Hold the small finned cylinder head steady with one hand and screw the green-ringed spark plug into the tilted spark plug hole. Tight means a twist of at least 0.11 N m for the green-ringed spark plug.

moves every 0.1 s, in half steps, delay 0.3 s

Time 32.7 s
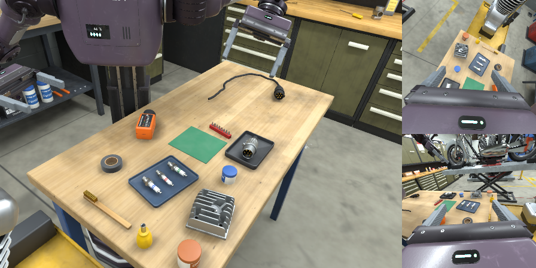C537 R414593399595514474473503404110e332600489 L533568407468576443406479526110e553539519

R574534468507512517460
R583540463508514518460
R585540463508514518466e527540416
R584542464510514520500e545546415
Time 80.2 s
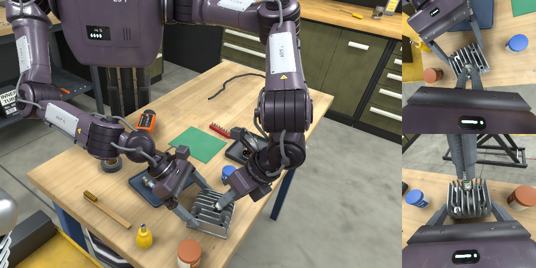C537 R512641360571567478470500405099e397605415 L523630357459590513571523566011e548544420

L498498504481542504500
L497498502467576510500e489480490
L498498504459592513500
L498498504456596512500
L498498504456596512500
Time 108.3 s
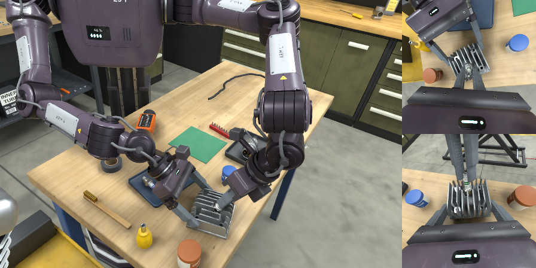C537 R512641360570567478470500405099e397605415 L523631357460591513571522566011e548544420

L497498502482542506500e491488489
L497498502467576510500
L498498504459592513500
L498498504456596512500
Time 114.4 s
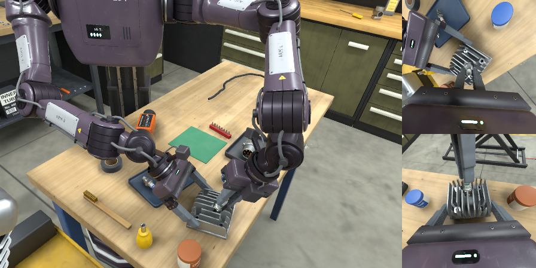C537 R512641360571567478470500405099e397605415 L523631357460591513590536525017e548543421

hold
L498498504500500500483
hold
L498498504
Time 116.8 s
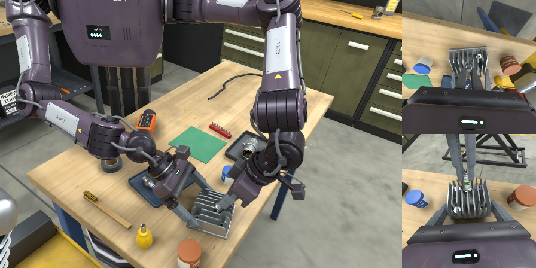C537 R512641360570567478470500405099e397605415 L523631357460591513441485421011e547538420

L497498502457598514500e492502491
L498498504456598512500e497508495
L498498504455596515500
L498498504457596514500e494500494
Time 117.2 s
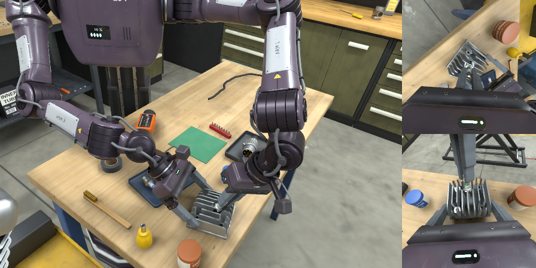C537 R512641360570567478470500405099e397605415 L523631357460591513410463478011e547538420

L497498502457598514500e491508489
L497498502457598514500
L497498502457596514500e490494492
L498498504460590512515
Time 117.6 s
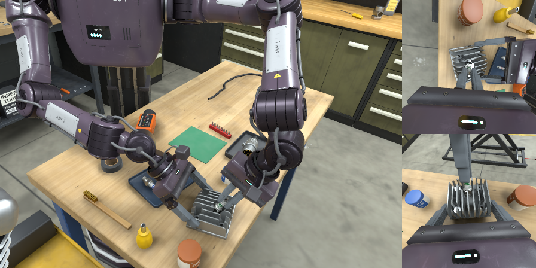C537 R512641360570567478470500405099e397605415 L523631357460591513433461563011e547539420

L498498504475556508506
L498498504490520503500
hold
hold
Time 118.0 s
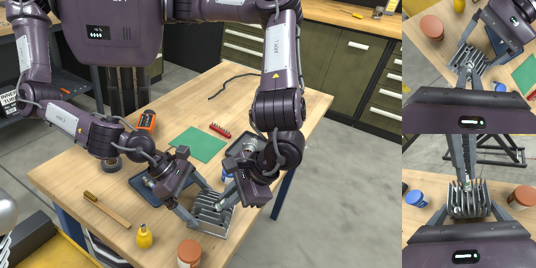C537 R512641360570567478470500405099e397605415 L523631357459591513485480597011e546537420

hold
hold
hold
hold
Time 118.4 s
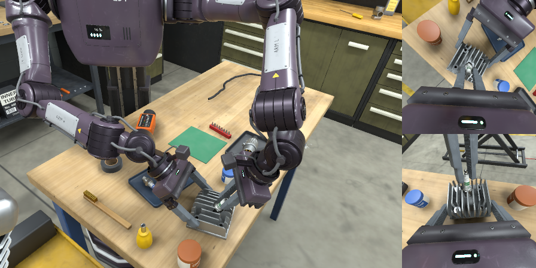C537 R512641360571567478470500405099e397605415 L523631357459590513487480597017e546536421

R497498502500500500514
hold
hold
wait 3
R498494504 L498496501500500500505
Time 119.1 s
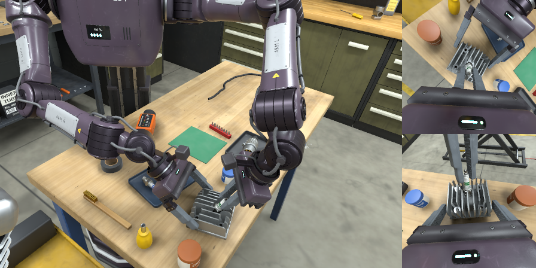C537 R512641360571567478470500405110e397605415 L523631357459590513487480597017e546537421

R493490504 L501492502
R485484506 L505482501
R476476507 L509470499
R471466510 L514460501
R466458513 L522454501
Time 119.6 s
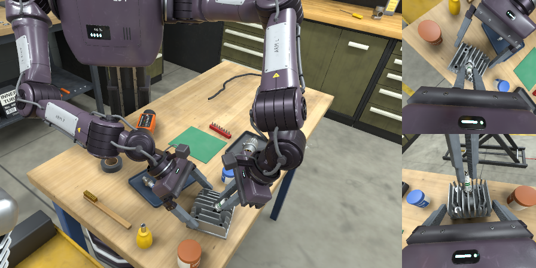C537 R511640361570567478470500405110e396605415 L523630357459590513487480597022e546536421

R462450514 L530450508499500498518
R459442513 L539446514
R457440514 L543448518
R460440515e491498496 L542452519
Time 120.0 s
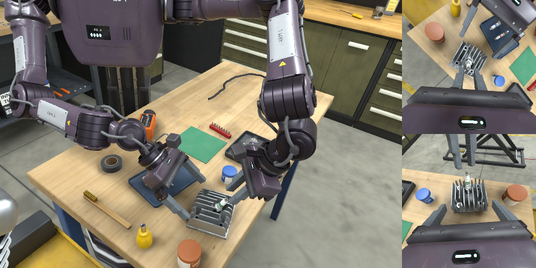C537 R505632363571567478470500405110e391606415 L528621356459591513487481597029e546531422

R467452510 L534462517
R479468508 L522474513
R489482504500500500500 L510486508
R495492503 L500494504
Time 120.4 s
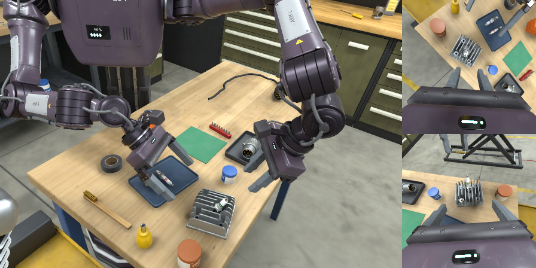C537 R496619365571567478470500405110e387606415 L537611359460591512486481597040e546525425

hold
L498498504
hold
hold
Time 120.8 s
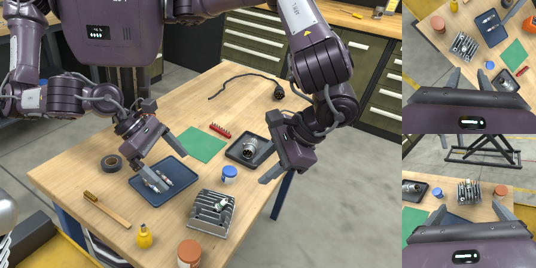C537 R494617366570567478470500405110e387605414 L540608360460591512487481597040e546524425

hold
R497498502
hold
hold
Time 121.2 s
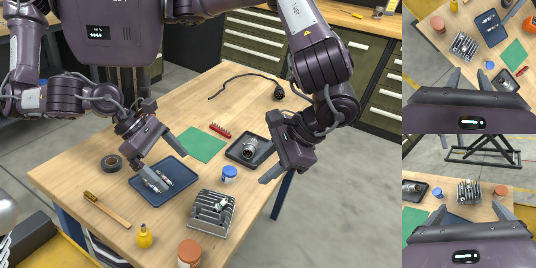C537 R494616366570567478470500405110e387605414 L540608360460591512487481597040e546524425

hold
hold
hold
hold
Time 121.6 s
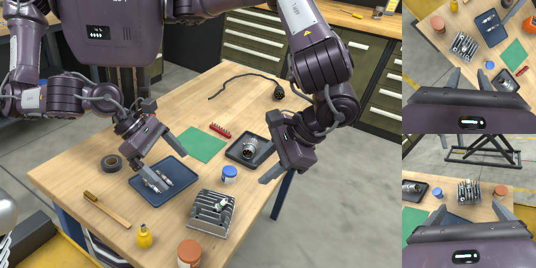C537 R494616366571567478470500405110e387605414 L540608360460591512487481597040e546524425

done
